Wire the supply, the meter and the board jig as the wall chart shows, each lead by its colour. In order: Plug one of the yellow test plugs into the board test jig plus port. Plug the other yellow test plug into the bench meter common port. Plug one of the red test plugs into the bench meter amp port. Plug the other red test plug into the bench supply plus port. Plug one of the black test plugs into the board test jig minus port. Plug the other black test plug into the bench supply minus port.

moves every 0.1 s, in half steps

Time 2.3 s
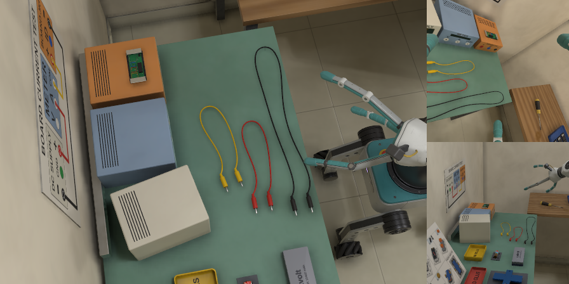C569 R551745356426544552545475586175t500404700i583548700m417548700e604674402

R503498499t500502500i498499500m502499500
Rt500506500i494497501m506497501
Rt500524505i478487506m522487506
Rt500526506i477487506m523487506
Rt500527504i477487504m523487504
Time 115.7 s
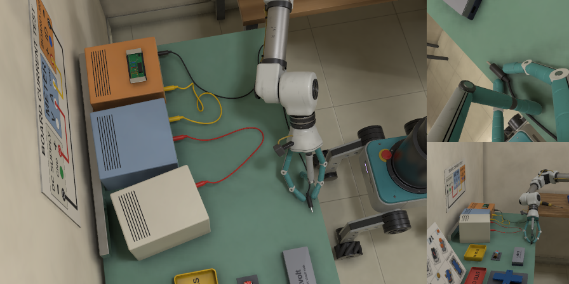C569 R552835342513574434486568572043t500553655i513507699m488508699e547763476

Ri501503501
Rm498502501
Rm498501502
Rm498500502
Rm497500502
Rm497500501
hold
R503498499
Ri501500500m502502498
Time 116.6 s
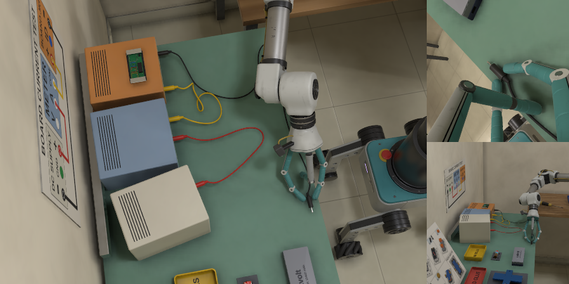C569 R552835342513574434486568572044t500553655i513508699m485507700e547763476

Rm503503498
R503500499m502502499
Ri500501500m499500500
Rm498499501
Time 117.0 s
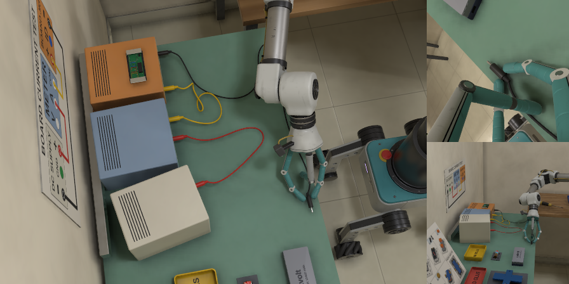C569 R552835342513574434486568572043t500553655i514507699m488509698e547763476

Rm498498502
Ri499501501m499499502
Ri495499501m504498501
Rm505499501
Ri495500501m506499500
Ri494499500m508499499
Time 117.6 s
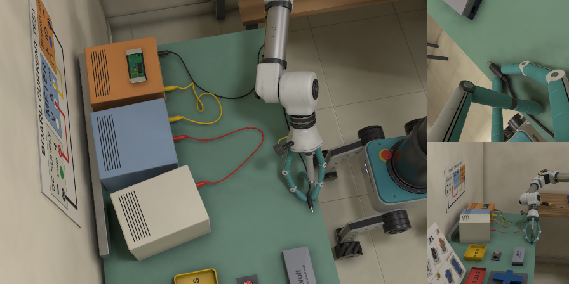C569 R552835342513574434486568572039t500553655i511506701m489505701e547763476

Ri493499500m510498498
Ri491498498m512498496
Ri488498496m513499496
hold
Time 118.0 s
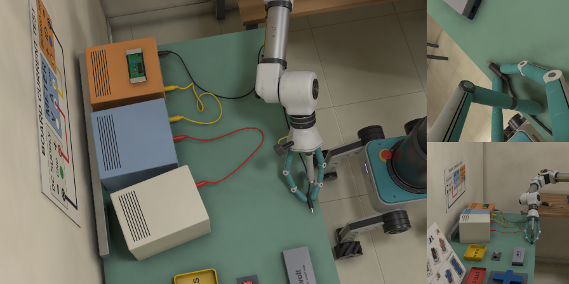C569 R552835342513574434486568572037t500553655i510505702m491504701e547763476

Ri487499496m513500496
hold
hold
R503484499500504500500
R503468499500508500500
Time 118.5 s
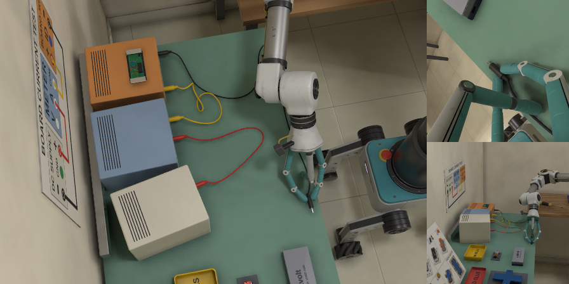C569 R552834342512574433487568573037t500553655i510505701m491505701e547762476

R501446498499516502500
R499432497500524500500
R489432496500532500500
R476442496500540500500
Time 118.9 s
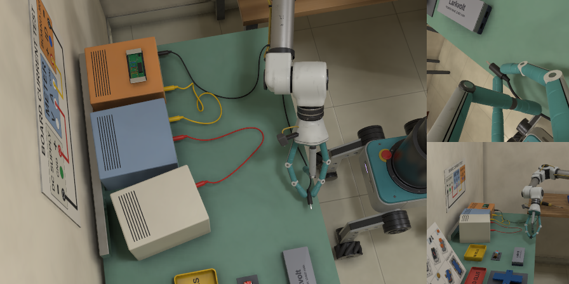C569 R551825342504574432495568573037t500553655i510505701m491505701e547753477

R464462493500544500500
R454480492502548501500e497440480
R450492491502548501500e495454473
R446496489500550500500e494468470
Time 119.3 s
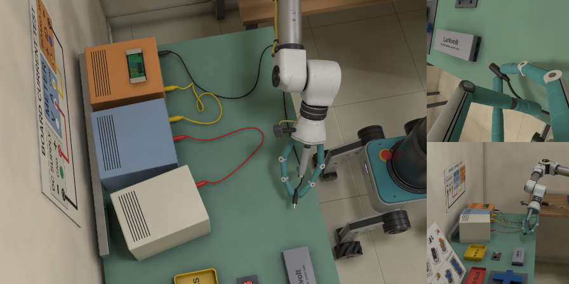C569 R541820341485574434517568572037t500553655i510505701m491505701e546743474

R446498489500550500500e492486469
R444500490500550500500e491496467
R442500490500550500500e490502458
R443500488499550502500
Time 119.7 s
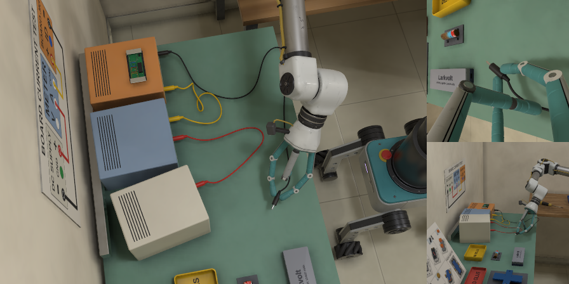C569 R530821340467574441536568564037t500553655i510505701m491505701e545741468

R445498488499550502500
R445498488499548502500
R443498488499550502500
R443500486499548502500e492508435
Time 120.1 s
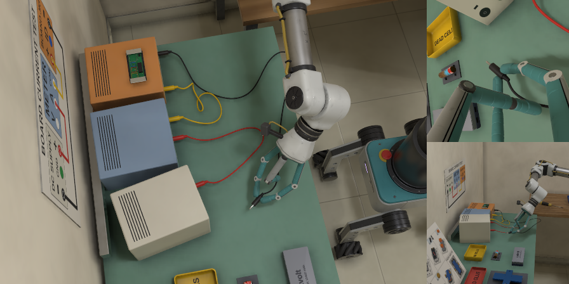C569 R520821339452573452552568551037t500553655i510505701m491505701e543743459

R446502485502548501500e492504433
R447504483502546501500e495506432
R450508480502542501500e496512428
R455516477499538502500e498518435
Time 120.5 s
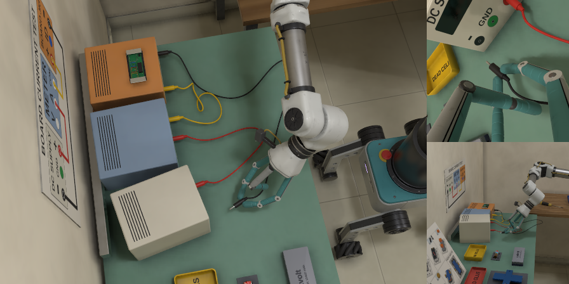C569 R510822337441574467564568537037t500553655i510505701m491505701e542743447

R460520475499532502500
R467524473499526502500
R475522476500520500500
R482518481500514500500
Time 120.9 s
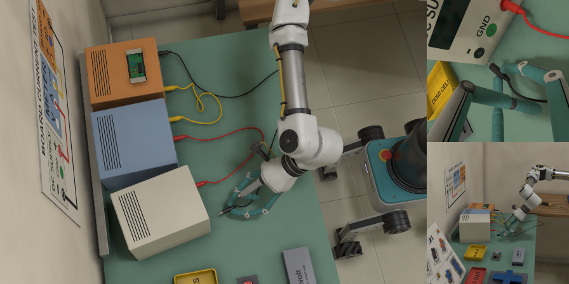C569 R504826334437573475568568527037t500553655i510505701m491505701e542747437

R490510488
hold
hold
hold
R494498494501500498500
